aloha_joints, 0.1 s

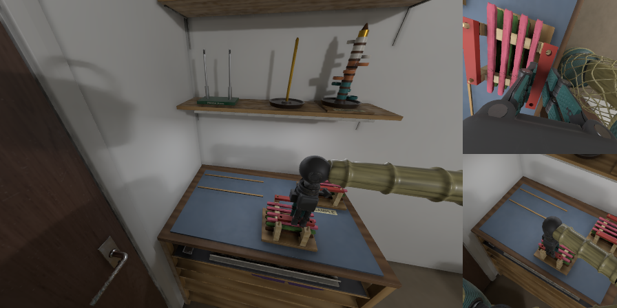R joints 125 72 58 137 -82 -84 -10, 494 -307 179, 0 0 -100, -95 31 0, 21. Torso joints 671. Base. Camera 140 -11 694, 86 -9 -51, -11 -99 0
[2.174, 1.264, 1.013, 2.396, -1.439, -1.464, -0.179, 0.19, 0.671, 0.000, 0.000, 0.000]

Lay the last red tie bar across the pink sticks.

[2.170, 1.265, 1.009, 2.395, -1.446, -1.459, -0.190, 0.16, 0.671, 0.000, 0.000, 0.000]
